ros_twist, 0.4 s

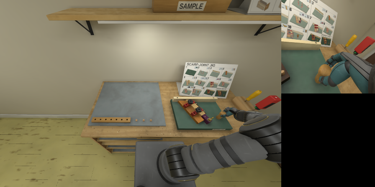R 344 -425 955, 24 18 -95, 62 -78 1, 31, tips 13 17 104, 21 61 105, 5 61 105. Base. Head 0 49. Camera 17 158 1544, 66 0 -75, 0 -100 0

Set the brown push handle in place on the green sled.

twist: {linear: {x: 0.001, y: 0.003, z: 0.000}, angular: {x: 0.01, y: 0.02, z: -0.73}}
gripper: {position: 0.016}
thumb: {thumb_x: 0.005, thumb_y: 0.000, thumb_z: 0.001}
index: {index_x: -0.002, index_y: -0.002, index_z: 0.000}
middle: {middle_x: 0.000, middle_y: 0.000, middle_z: 0.000}
cmd_vel: {linear: {x: 0.000, y: 0.000}, angular: {z: 0.000}}
head: {pan: 0.00, tilt: 0.00}
